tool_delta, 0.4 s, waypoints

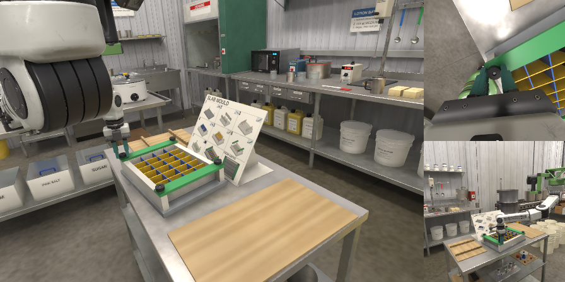R -402 421 907, 0 100 0, 94 0 33, 29. Base. Camera 526, -3 39 92, 100 7 0

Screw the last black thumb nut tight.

R500500500500500513515 B500500500
